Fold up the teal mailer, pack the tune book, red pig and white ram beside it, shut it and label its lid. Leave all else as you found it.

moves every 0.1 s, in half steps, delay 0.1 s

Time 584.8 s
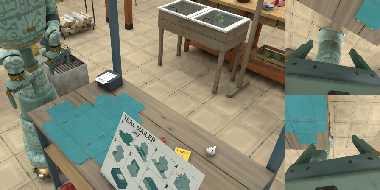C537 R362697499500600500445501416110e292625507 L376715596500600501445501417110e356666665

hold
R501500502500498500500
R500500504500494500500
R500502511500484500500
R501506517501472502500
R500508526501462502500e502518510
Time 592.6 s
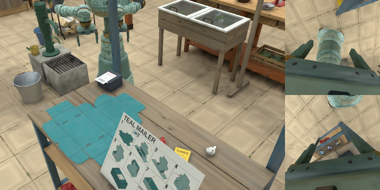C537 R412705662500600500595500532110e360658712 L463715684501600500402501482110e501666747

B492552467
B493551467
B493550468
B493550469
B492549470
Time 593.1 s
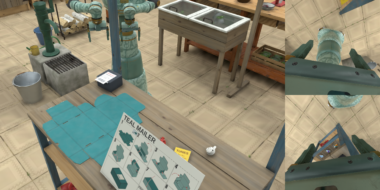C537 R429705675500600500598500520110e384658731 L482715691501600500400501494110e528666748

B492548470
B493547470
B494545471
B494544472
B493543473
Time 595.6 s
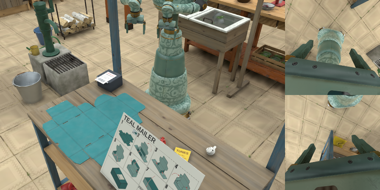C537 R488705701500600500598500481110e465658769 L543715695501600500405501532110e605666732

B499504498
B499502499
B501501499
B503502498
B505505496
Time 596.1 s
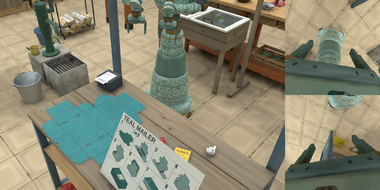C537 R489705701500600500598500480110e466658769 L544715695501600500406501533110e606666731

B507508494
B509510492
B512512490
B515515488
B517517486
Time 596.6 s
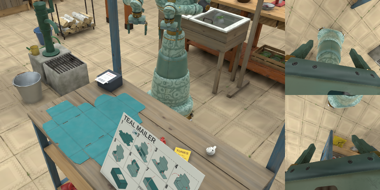C537 R491705696500600500597500478110e470658765 L545715689501600500407501536110e609666722

B519519484
B521521483
B523523481
B525525480
B527526478
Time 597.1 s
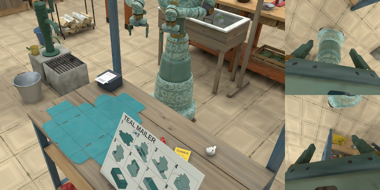C537 R493705686500600500596500471110e477658755 L547715675501600500409501542110e613666703

B528528477
B530529476
B531530475
B532532474
B533533473
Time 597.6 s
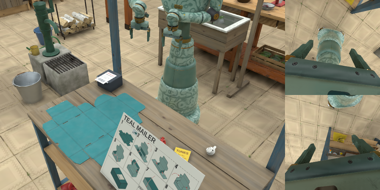C537 R495705672500600500593500462110e486658742 L548715656501600500413501550110e616666677

B534533472
B535534472
B536534472
B536534471
B535535471
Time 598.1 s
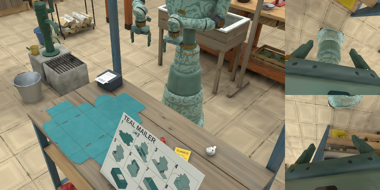C537 R496705654500600500588500452110e495658725 L547715633501600500419501559110e617666646

B535535472
B535534472
B534533472
B534533472
B533532473
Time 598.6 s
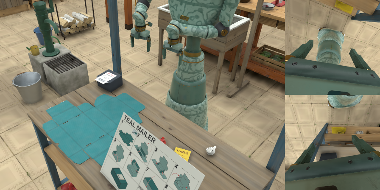C537 R496705639500600500583500444110e501658711 L544715612500600500426501567110e615666621

B532531475
B530530476
B529529476
B528527477
B526526479
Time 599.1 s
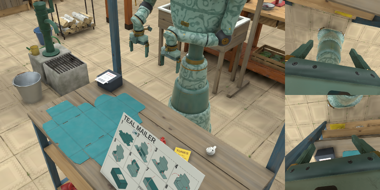C537 R493705622500600500576500435110e506658692 L538715590500600500433501575110e609666590

B524524480
B522522482
B520520484
L501498502 B518518485
B516516487
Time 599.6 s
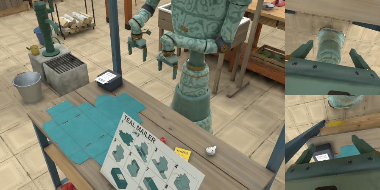C537 R490705611500600500571500430110e508658680 L533715576500600500439501579110e604666571

B514514489
B511511491
B508508493
B506506495
B504504497
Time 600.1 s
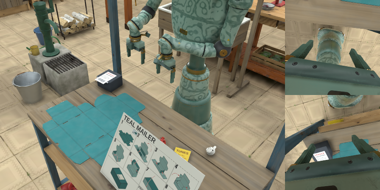C537 R488706605500600500569500427110e509658675 L530715569500600500442501581110e601666563

hold
hold
hold
R476482479497500503460 L477478470497498503460
R451464455494500507460 L455458437494498507460
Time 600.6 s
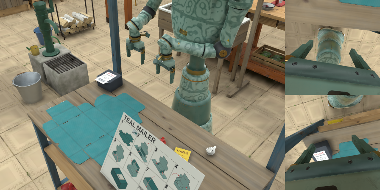C537 R488705605500600500569500427110e508658673 L529714568500600499442501581110e600666562

R440458444494500507460 L445452423494498507460
R441460446494500507460e473488450 L445452423494498507460
R443458450492502507460 L446450427492496507460
R445458449492502507460 L447450429493496509467e454480461
R443458450493500509470 L447450429493498509500e456478455
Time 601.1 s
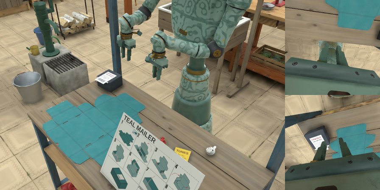C537 R473695592494600494568500427030e501654662 L515702549494600494440501580022e589663556

R442458448493500509500 L446452427492498507500e455474458
R444458447492500507500 L446452427492498507500e455470458
R443458450492500507500 L446450427495496509500
R443458450492500507500 L447450429495496509500
R445458449490500508500 L447450429493498509500
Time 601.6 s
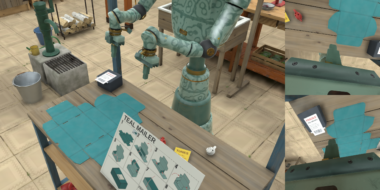C537 R457684577487598488568500427000e493647648 L500688529487598488438501578000e576655544

R445458449491502510500 L448450426493498509500
R443458450493502509500 L448450426493498509500
R443458450492500507500 L446450427493498509500
R443458450492500507500 L446450427493496509500
R443458450493500509500 L447450429492496507500
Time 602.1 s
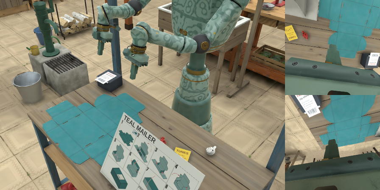C537 R439671562480596481568500426000e485632632 L483673506479596481435501576000e562638530

R445458449493500509500 L447450429493498509500
R443456450490502508500 L446450427493498509500
R447460455492502507500 L450454432493498509500
R468476474496500506500 L469470461
R490490491 L491490489
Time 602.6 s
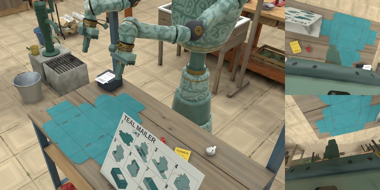C537 R424660548473593475567500426000e483615619 L469660487473593476433500575000e552618524

hold
hold
hold
hold
R501502502 L500502500
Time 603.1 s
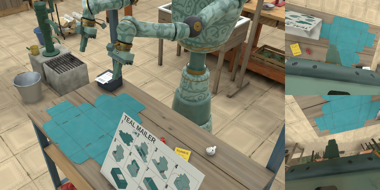C537 R424660548472593475567500426000e483615619 L469660487472593475433500575000e552619524

R501508502e502514499 L501506502e500508500
R503516501e502522499 L501514502e499522503
R502526499e500530500 L501526502e499532503
R500532500e498538501 L500534500e497540503
R500540500e498546501 L502540499e498548505
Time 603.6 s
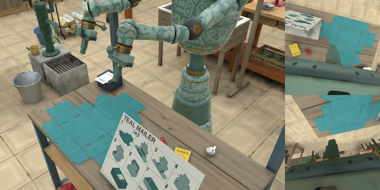C537 R424665548472593475567500426000e483622619 L469665487472593475433500575000e552625525

R500546500e498548501 L501546502e498550505
R500552500e500550500 L501552502e498550505
R501548502e498548501 L500546500e497548503
R502540499e496546502 L500540500e498546501
R502538499e496546502 L501538502e498548501
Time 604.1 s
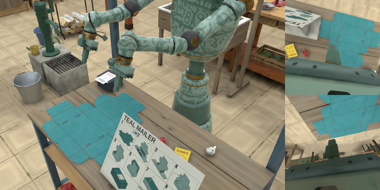C537 R424678548472593475567500426000e483635619 L469678487472593475434500575000e551639526

R501540502e496548502 L503540501e499550503
R501538502e496546502 L502538499e496546502
R500536500e496544502 L500536500e496544502
R500538500e494546502 L500538500e496546502
R501538502e494548502 L501538502e496548502
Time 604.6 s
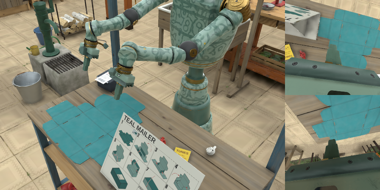C537 R424688548472593475567500426000e482645620 L469688487472593475434500575000e551650526

R501538502e494548502 L501536502e496548502
R500540500e494546502 L503540501e496548502
R502540499e494546502 L500540500e496548502
R502536499e494548502 L500538500e496548502
R501538502e494548502 L501538502e496548502
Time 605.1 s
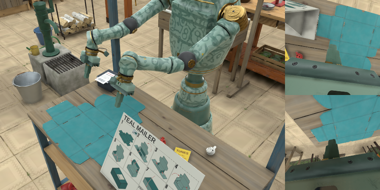C537 R424701548472593475567500426000e480661621 L469701487472593475434500575000e550666527

R501538502e494546500 L503538501e496548502
R500534500e494544500 L502534499e494546502
R502536499e494546500 L500536500e494546502
R502534499e492546501 L500536500e494546502
R501534502e492546501 L500534500e493548505
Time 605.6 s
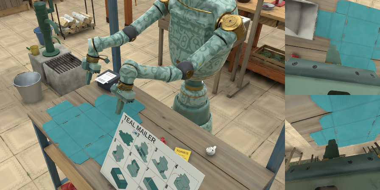C537 R424711548472593475567500426000e479674621 L469711487472593475434500575000e549679527

R501538502e493546503 L503538501e493550505
R501538502e492546501 L501536502e493548505
R500534500e492546501 L501534502e493548505
R502536499e490546502 L502536499e492550506
R503538501e489548505 L502538499e490550508
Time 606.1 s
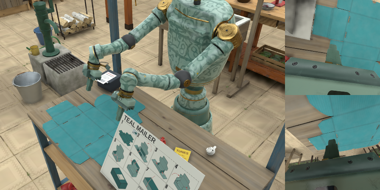C537 R424721548472593475567500426000e476687622 L469722487472593475434500575000e547693529

R501532502e488546503 L501532502e489548511
R501524502e487544501 L501524502e487546512
R502516499e490532502 L502516499e487536512
Re493516503 L500508500e491518510
L501500502e497502508
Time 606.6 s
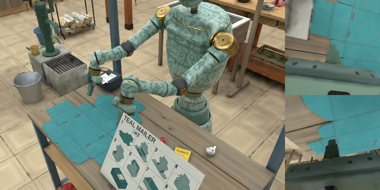C537 R424729548472593475567500426000e474697623 L469729487472593475434500575000e545703532

hold
L503500501
hold
hold
R468524517504500505500 L508530493500498500500
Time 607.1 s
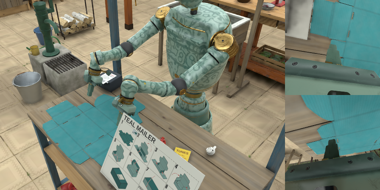C537 R424729548472593475567500426000e473696623 L469729487472593475434500575000e544703533

R436550533507502508500 L514560488
R424560536510502509500 L515572485500498500500
R429558533510502509500 L514566486
R452554524506502508500 L510556492
R474554515502500506500 L506546498500498500500
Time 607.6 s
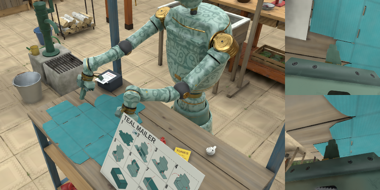C537 R408742555466593482566510425000e472692622 L472744484473593475432500574000e550709530

R488540507 L503532501
R497522503501500502500 L503518501
L502512499
hold
hold
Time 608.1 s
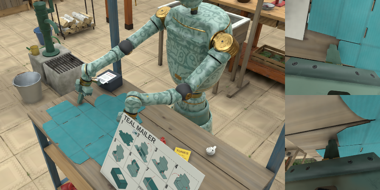C537 R405749557464592483566512425000e472692621 L472749483472593474432500573000e551710530

R505506496498498496500 L499508507
R507504491498498494500 L493506516
R508504488496498495500 L491504519
R507504491 L488502518503500501500
L491496515
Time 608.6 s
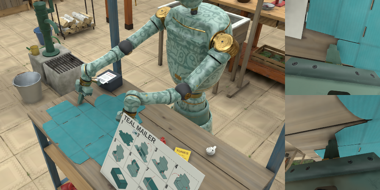C537 R406749555466592481567509426000e472692620 L471749485473593474431501573000e550710531

L493486509
L493470509
L488458513
L482454520
L476456525
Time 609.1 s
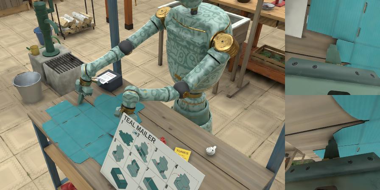C537 R406749555466592481567509426000e472692620 L469741488473593474431501573000e547707533

L470462532
L464470539
L456494551507502506500
L449514555511504511500
R503504497499500498500 L448522554515504515500e494494500
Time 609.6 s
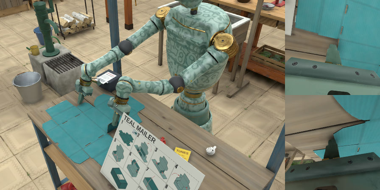C537 R406749555466592481567509426000e472692620 L459737499469593478432495574000e542702537

L451530550515504515500e500496489
L464540539514504514500e503500490
L475542530513504510500
L487538516507502506500
R505504496 L494528507
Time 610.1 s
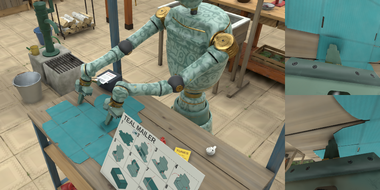C537 R406749555467592481567509426000e472692620 L450747508459591489436480574000e541701536

R507504495497500499500 L500516500
R508502493497498497500
R507496491496498495500
R509484490
R512470487496498495500
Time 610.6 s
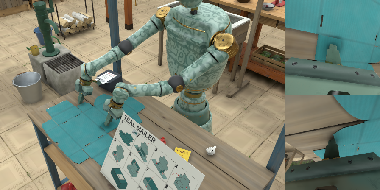C537 R406748556468592479567507426000e472692621 L450747508459590489436480574000e542702536

R514462481493498494500
R520460475493498492500
R524460469493498492500
R531466464
R536476457496498495500
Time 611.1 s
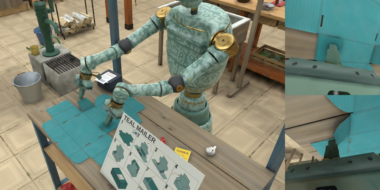C537 R411736551471593475568502426000e471691621 L450747508459590489436480574000e542701536

R545500447493498492500
R548514443487496488500
R549526445485496485500
R546536449485496485500
R537542459487496488500
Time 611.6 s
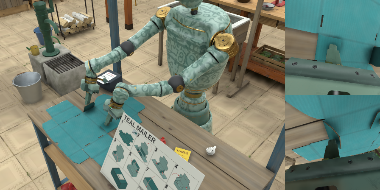C537 R424740537482592465569486429000e476692615 L450747508459590489436480574000e542702536

R525544472490496491500
R513538484493498494500
R507528495497502499500 L501516502502502499500
R514518507500510500500 L502516504502512499500
R527518517501520497500 L504516505501522497500
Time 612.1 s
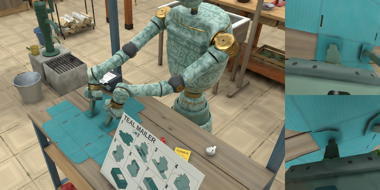C537 R428746533485590459569480430000e478694613 L450747508458590490437479575000e542702536

R535518522501524497500 L506516504499524498500
R534518520501526497500 L505516502500526500500
R535518516503526497500 L502516499502526499500
R537518511503524497500 L503516497502526499500
R539518506502524495500 L504516494500526500500
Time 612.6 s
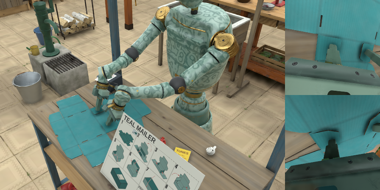C537 R437746538474590464548480415000e482707622 L452747509457590501459479589000e543702532

R536512505502524495500 L506510493499524498500
R522480506506516498500 L506478489497514497500
R503442514509506501500 L505440481494502496500
R490412528514502503500 L509412470487498495500
R489412537518504506500 L515412468482496494500
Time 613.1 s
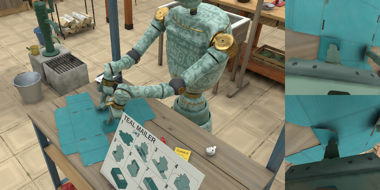C537 R440736542470592473537485408000e483707621 L454736504460592500468486594000e542699530

R491446525513502505500 L512446476488498496500
R496480510
R499496503
hold
L501498502
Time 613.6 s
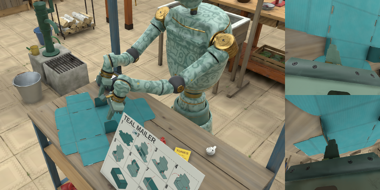C537 R439729545468592478537491407000e482705620 L455729501462592495467491594000e541698530

hold
hold
L501498502
hold
hold
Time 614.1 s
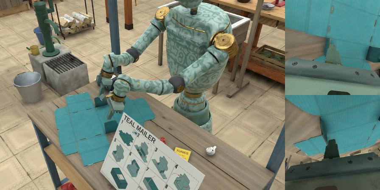C537 R439729545468592479537491407000e482705619 L455729501462592495467491594000e541697530

hold
R500500500500502500540 L532482498510498513500
R503498503501502502540 L565466495518496527500
R518490517501500513540 L592472488522494532500e569588515
R527486528501500523514 L607482486526494531500
R520500528502502525500 L615490485526494522500
